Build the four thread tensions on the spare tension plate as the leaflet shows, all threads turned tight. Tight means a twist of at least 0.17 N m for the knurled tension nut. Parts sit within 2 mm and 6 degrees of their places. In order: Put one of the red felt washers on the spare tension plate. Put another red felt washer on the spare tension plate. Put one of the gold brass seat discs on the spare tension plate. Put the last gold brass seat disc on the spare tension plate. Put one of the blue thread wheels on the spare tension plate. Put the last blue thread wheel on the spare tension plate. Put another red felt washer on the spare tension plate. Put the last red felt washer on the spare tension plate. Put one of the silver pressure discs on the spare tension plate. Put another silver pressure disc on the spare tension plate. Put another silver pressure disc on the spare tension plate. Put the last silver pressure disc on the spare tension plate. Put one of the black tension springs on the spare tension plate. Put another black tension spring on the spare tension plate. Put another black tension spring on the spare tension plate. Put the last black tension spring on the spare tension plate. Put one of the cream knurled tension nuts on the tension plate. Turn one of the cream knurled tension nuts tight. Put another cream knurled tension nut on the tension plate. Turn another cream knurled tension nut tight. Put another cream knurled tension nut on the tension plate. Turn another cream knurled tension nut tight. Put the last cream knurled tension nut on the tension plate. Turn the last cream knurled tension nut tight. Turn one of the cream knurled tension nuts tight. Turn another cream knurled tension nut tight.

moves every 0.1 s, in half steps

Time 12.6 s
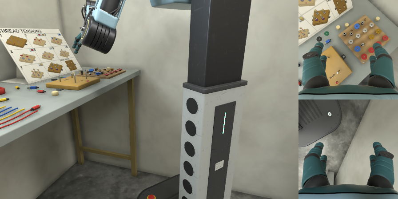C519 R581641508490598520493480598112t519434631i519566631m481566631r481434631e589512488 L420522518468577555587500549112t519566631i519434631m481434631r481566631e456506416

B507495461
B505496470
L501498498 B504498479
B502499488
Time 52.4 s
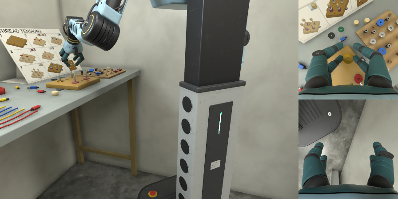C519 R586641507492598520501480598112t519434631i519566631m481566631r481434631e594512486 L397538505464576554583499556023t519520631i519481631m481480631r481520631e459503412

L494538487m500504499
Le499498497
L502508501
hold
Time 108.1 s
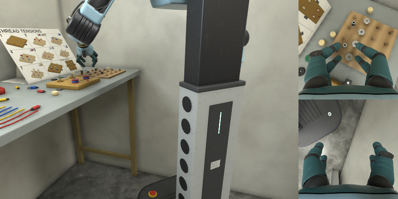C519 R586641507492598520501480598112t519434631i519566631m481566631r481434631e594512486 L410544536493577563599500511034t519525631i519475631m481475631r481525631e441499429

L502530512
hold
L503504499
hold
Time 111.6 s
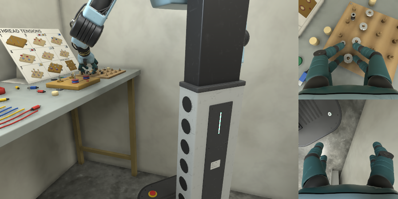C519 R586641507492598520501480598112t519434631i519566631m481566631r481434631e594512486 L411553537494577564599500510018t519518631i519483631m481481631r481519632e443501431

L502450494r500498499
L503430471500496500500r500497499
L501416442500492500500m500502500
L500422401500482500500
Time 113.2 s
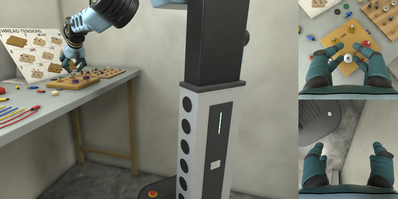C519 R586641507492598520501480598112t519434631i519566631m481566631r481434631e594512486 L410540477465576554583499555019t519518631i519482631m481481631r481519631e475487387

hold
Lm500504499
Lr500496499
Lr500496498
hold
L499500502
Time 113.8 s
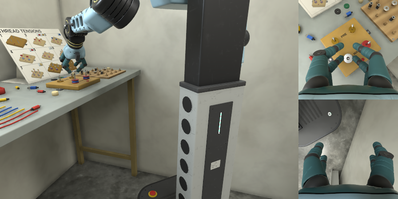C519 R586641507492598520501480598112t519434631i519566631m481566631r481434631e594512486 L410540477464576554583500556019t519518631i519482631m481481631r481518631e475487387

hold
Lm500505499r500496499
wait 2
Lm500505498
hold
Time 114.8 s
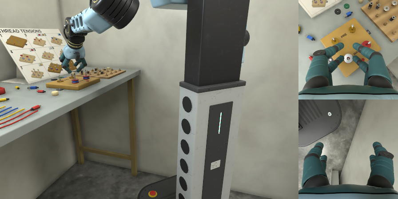C519 R586641507492598520501480598112t519434631i519566631m481566631r481434631e594512486 L409540477464576554583500556019t519518631i519482631m481482631r481519631e475487388

L503504499
L503506499r500494499
L502508501m500504499
L502508501
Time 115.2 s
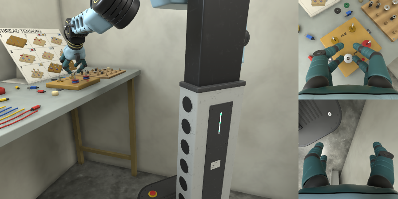C519 R586641507492598520501480598112t519434631i519566631m481566631r481434631e594512486 L410541477464576554583500556019t519518631i519482631m481482631r481519631e475487388

L502510501
L500514500
L500516500
L502516501
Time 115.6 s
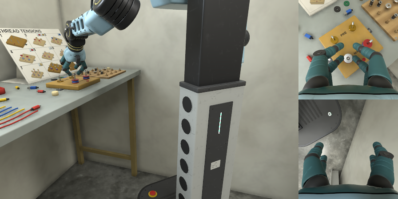C519 R586641507492598520501480598112t519434631i519566631m481566631r481434631e594512486 L410544477464576554583500556019t519518631i519482631m481482631r481518631e476488388

L502516501
L502514501
L500512500
L500510500
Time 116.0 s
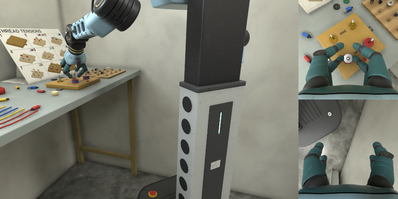C519 R586641507492598520501480598112t519434631i519566631m481566631r481434631e594512486 L410546477464576554583500556019t519518631i519482631m481482631r481518631e476488389

L500508500m500505499r500494498
hold
L502502501
hold
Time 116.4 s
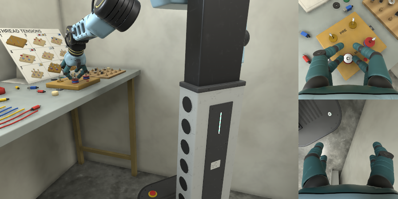C519 R586641507492598520501480598112t519434631i519566631m481566631r481434631e594512486 L410547477464576554583499556019t519518631i519482631m481481631r481518631e476489389

Lm500506498
hold
Lt500507500i500493500m500499498r500502499
L500498500m500497499r500504499
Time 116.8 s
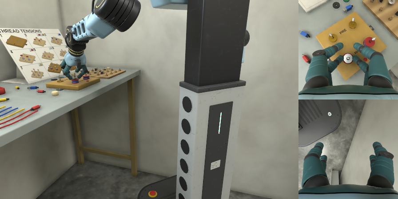C519 R586641507492598520501480598112t519434631i519566631m481566631r481434631e594512486 L410547477464576554583499556026t519521631i519479631m481481631r481519631e476489389

L500496500i500494500m500496499r500504499
Lm500496500r500504500
L502490501m500496501r500504501
L502470501
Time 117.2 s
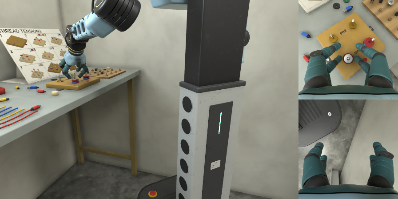C519 R586641507492598520501480598112t519434631i519566631m481566631r481434631e594512486 L410546477464576554583500556033t519525631i519475631m481476631r481524631e476489389

L503448510
L504432540
L504434577500498500500e463538539
L506450616500494500500e448564576
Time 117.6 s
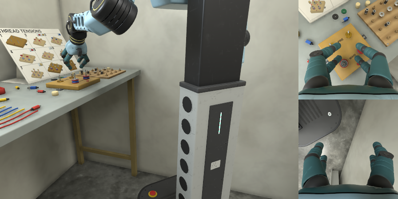C519 R586641507492598521501479598112t519434631i519566631m481566631r481434631e594512486 L410536485464577553583499556033t519525631i519475631m481475631r481525631e474491391

L506470642499492502500e443578606
L506486655499488502500e448580632
L509494658500486500500e457572647
L511502657500486500500e469558654
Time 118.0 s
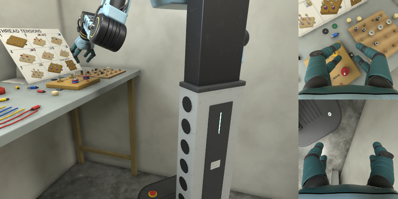C519 R586641507492598520501480598112t519434631i519566631m481566631r481434631e594512486 L411534512460577550578500562034t519525631i519475631m481475631r481525631e464504412

L512510655500486500500e481542656
L511522653502486501500e492526652
L512532644502486501500e501514640
L511544625502488501500
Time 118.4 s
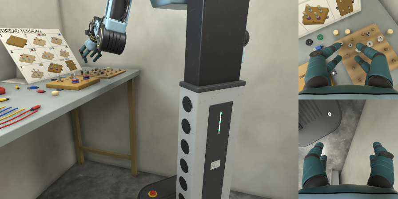C519 R586641507492598520501480598112t519434631i519566631m481566631r481434631e594512486 L412538538455577546572500569034t519525631i519475631m481475631r481525631e462510439

L511550597502492501500
L508550561
L506544533503498499500
L505530510
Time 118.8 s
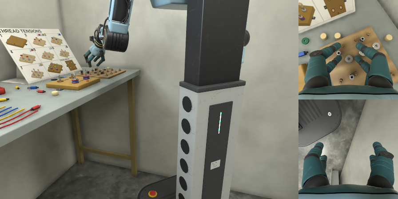C519 R586641507492598520501480598112t519434631i519566631m481566631r481434631e594512486 L413546549454577545570500572034t519525631i519475631m481475631r481525631e463510452

hold
hold
L501502498
hold
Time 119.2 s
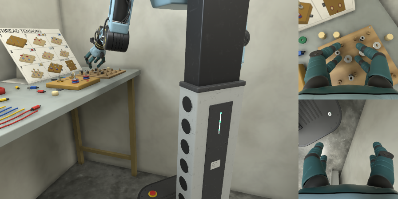C519 R586641507492598520501480598112t519434631i519566631m481566631r481434631e594512486 L414547549454577545570500572034t519525631i519475631m481475631r481525631e464510452

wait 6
L501498496
hold
hold
hold
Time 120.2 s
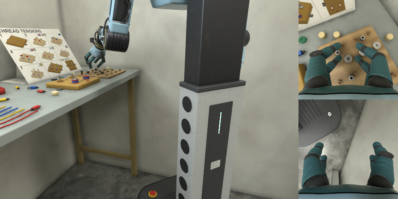C519 R586641507492598520501480598112t519434631i519566631m481566631r481434631e594512486 L414547549454577545570500572034t519525631i519475631m481475631r481525631e464510452

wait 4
L501514498
L501528498
L501536498
L501532498
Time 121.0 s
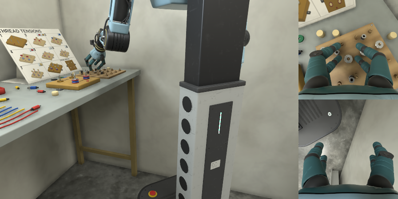C519 R586641507492598520501480598112t519434631i519566631m481566631r481434631e594512486 L413551549454577545570500572034t519525631i519475631m481475631r481525631e464510452

L503520497
L503510497
hold
hold
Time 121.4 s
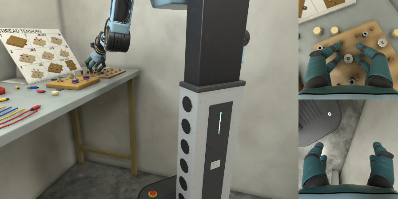C519 R586641507492598520501480598112t519434631i519566631m481566631r481434631e594512486 L414554549454577545570500572034t519525631i519475631m481475631r481525631e465510452

hold
Lt500495500i500505500m500505500r500495500
L501500498
Lt500495500i500505500m500505500r500494500
Lt500498500i500504499m500504499r500496499
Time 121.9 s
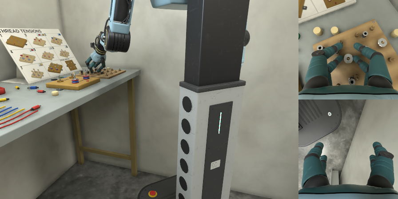C519 R586641507492598520501480598112t519434631i519566631m481566631r481434631e594512486 L414554549454577545570500572023t519520631i519480631m481479631r481520631e465510452

Lt500495499i500508498m500508498r500492498
Li500508498m500509498r500492498
Lt500496499m500508498
L501498498t500502500i500497501m500501500r500500501
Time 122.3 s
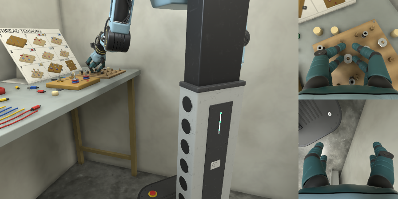C519 R586641507492598520501480598112t519434631i519566631m481566631r481434631e594512486 L414554549454577545570500572012t519515630i519487629m481482631r481518631e465510452

L501492498t500503501
L501484498
L501470498r500499499
L500454496r500498499e490498494
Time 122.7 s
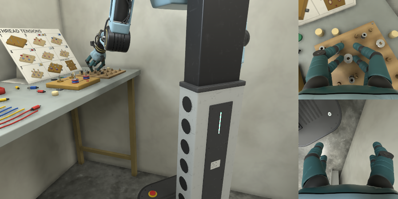C519 R586641507492598520501480598112t519434631i519566631m481566631r481434631e594512486 L414551549454577545570500572019t519518631i519483631m481481631r481519632e465510452

L502434479500502500500
L503420454500504500500m500502500r500498499
L504422418500508500500
L506432386500512500500r500498499
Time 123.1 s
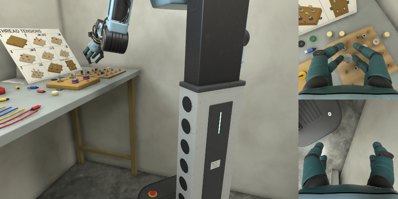C519 R586641507492598520501480598112t519434631i519566631m481566631r481434631e594512486 L414538540456577547572500569020t519518631i519483631m481481631r481519631e464510445

L507452363500514500500e499492366
L506470354499516502500m500503500r500497499e503478351
L507488352497518501500e512462345
L509502357498518499500m500503499e523450350
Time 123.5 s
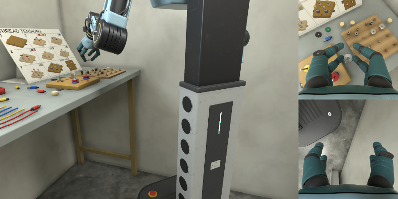C519 R586641507492598520501480598112t519434631i519566631m481566631r481434631e594512486 L415533515460576551579500562020t519518631i519483631m481481632r481519631e464508420

L509514374498516499500e528444369
L507524395500512500500e527444393
L505532429499508502500m500503499
L501538460r500497500
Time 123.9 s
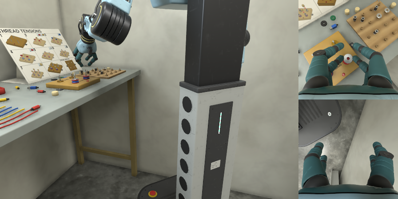C519 R586641507492598521501479598112t519434631i519566631m481566631r481434631e594512486 L417537498464576554583500556020t519518631i519483631m481481631r481519631e469498400

L500528483
Lm500504499r500496500
hold
Lr500496499
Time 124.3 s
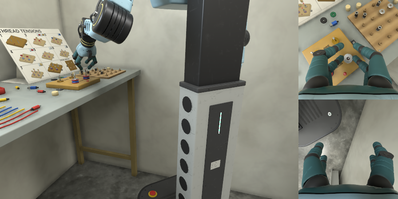C519 R586641507492598520501480598112t519434631i519566631m481566631r481434631e594512486 L417540496464576553583500556020t519518631i519483631m481481631r481519632e470497399

hold
Lm500504498
hold
Lr500496498
hold
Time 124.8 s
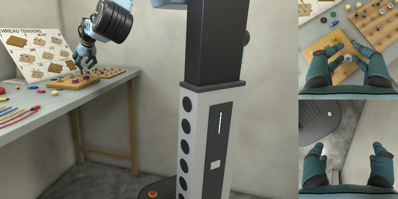C519 R586641507492598520501480598112t519434631i519566631m481566631r481434631e594512486 L417540496464576553583500556020t519518631i519483631m481482631r481518631e470497399

hold
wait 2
L502500501m500505499
L501500503
hold
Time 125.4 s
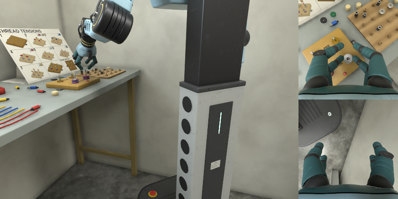C519 R586641507492598520501480598112t519434631i519566631m481566631r481434631e594512486 L417540496464576553583500556020t519518631i519483631m481482631r481518631e470497399

hold
Lr500495499
Lm500505499
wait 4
L500502500
hold
L500506500
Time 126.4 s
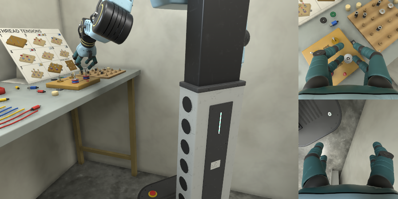C519 R586641507492598520501480598112t519434631i519566631m481566631r481434631e594512486 L416541497464576553583500556020t519518631i519483631m481482631r481518631e470498399

L500508500
L500510500
L502510501
L502512501
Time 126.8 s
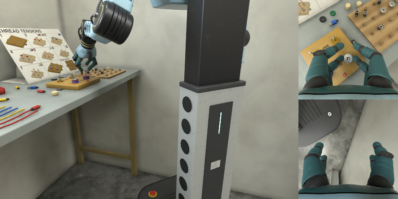C519 R586641507492598520501480598112t519434631i519566631m481566631r481434631e594512486 L416542497464576553583500556020t519518631i519483631m481482631r481518631e471498399

L503514499500502500500r500494498
L501516498
L501518498
L500516500
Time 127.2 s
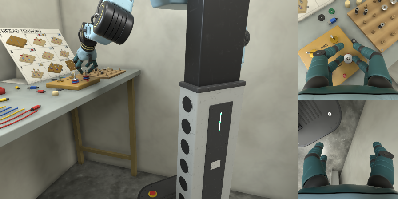C519 R586641507492598520501480598112t519434631i519566631m481566631r481434631e594512486 L416545497464576554583500555020t519518631i519483631m481482631r481518631e471498399

L502514501
L500510500m500506498
L500508500
hold
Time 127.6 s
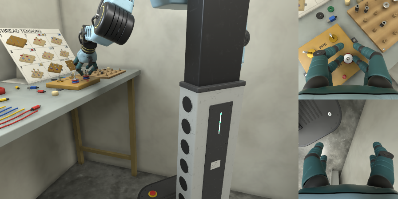C519 R586641507492598520501480598112t519434631i519566631m481566631r481434631e594512486 L416547497464577554583500555020t519518631i519483631m481482631r481518631e471498400

hold
hold
Lt500506500i500493500m500499499r500501499
Lt500507500m500497499r500503499
L500496500i500494500m500496499r500504499
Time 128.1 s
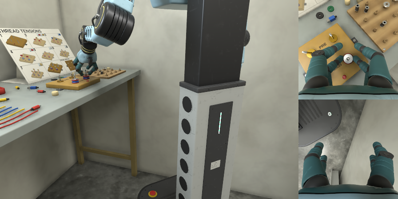C519 R586641507492598520501480598112t519434631i519566631m481566631r481434631e594512486 L416547497464577554583500555029t519523631i519478631m481480631r481520630e471498400

L500492500t500502500m500496499r500504500
L503474499m500496500r500504501
L503456503m500497501r500503501
L502438527e476504512
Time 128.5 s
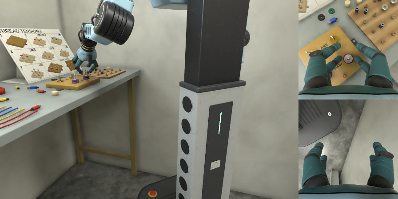C519 R586641507492598520501480598112t519434631i519566631m481566631r481434631e594512486 L417544497464576554583500555033t519525631i519475631m481476630r481524631e471498399

L501432556500504500500
L503444596500512500500
L505464624500520500500
L504482641500526500500
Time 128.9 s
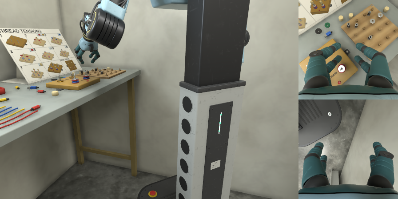C519 R586641507492598520501480598112t519434631i519566631m481566631r481434631e594512486 L417534511467577555586500550034t519525631i519475631m481475631r481524631e462502410

L507492647500532500500
L507502647501536498500
L507510647501536498500
L506522642503536499500
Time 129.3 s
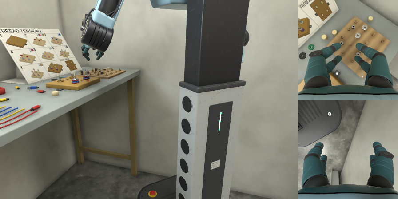C519 R586641507492598520501480598112t519434631i519566631m481566631r481434631e593512486 L418534537479577560595500533034t519525631i519475631m481475631r481525631e451505432

L507532634502534501500
L506542614502532501500
L506548588502526501500
L506548556502518501500
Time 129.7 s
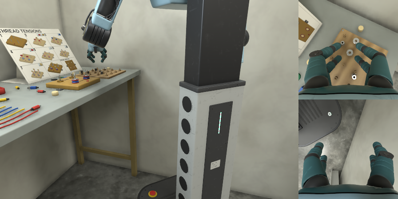C519 R586641507492598520501480598112t519434631i519566631m481566631r481434631e593512486 L419541559491577563599500514034t519525631i519475631m481475631r481525631e447503451

L505544530
L504530512
hold
L501504498
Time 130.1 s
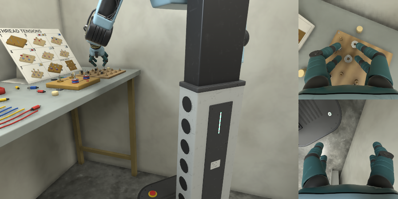C519 R586641507492598520501480598112t519434631i519566631m481566631r481434631e594512486 L420547563493577564600500510034t519525631i519475631m481475631r481525631e448503455

hold
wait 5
L501498496
hold
hold
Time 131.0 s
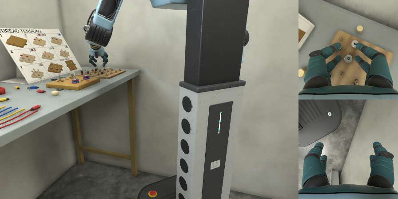C519 R586641507492598520501480598112t519434631i519566631m481566631r481434631e594512486 L420547563493577564599500510034t519525631i519475631m481475631r481525631e448503455

hold
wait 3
L502514501
L502528501
L502536501
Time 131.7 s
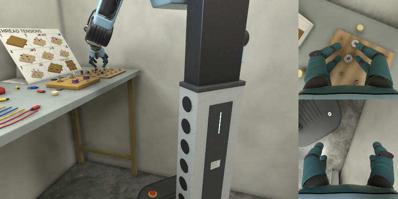C519 R586641507492598520501480598112t519434631i519566631m481566631r481434631e594512486 L420549563493577564599500510034t519525631i519475631m481475631r481525631e448503455

L501532498
L501520498
hold
L501502496
